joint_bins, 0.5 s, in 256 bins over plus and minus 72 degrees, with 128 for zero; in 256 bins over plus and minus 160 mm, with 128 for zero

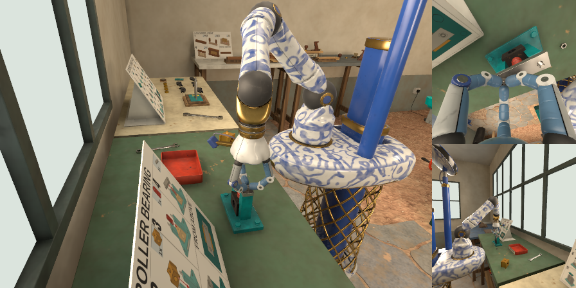R joints 4 43 62 100 -41 64 -139, 418 298 109, -1 1 -100, -86 -50 1, 8, tips 0 -12 132, 11 6 132, -10 6 132. Torso joints 532. Base. Camera 624 802 508, -21 -86 -46, -97 22 2

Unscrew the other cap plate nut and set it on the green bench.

121 121 116 128 139 123 176 37 128 123 129 133 131 128 123 131 128 128 128 128 128
